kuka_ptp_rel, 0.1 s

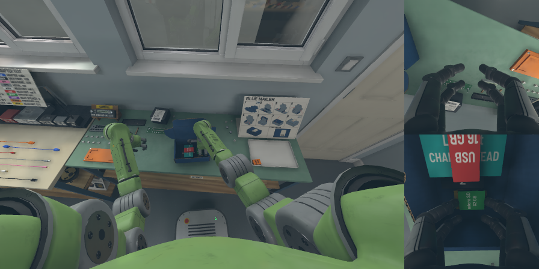R joints -20 8 52 17 27 -92 47, 530 -33 30, 0 0 -100, 100 2 0, 45, tips 18 -30 147, 18 31 147, -18 26 146, -18 -28 146. L joints 20 -12 49 70 40 -113 -63, 518 346 141, 26 4 -97, -17 99 -1, 26, tips 18 21 147, 18 -21 147, -18 -21 147, -18 21 146. Torso joints 819. Base. Camera 105 -3 854, 56 -4 -83, -6 -100 0

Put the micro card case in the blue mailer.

R: GRIP(47.4)
R: SET_middle({middle_x 0.0, middle_y 1.8, middle_z -0.4})
R: SET_ring({ring_x 0.0, ring_y -1.8, ring_z -0.4})
L: GRIP(25.7)
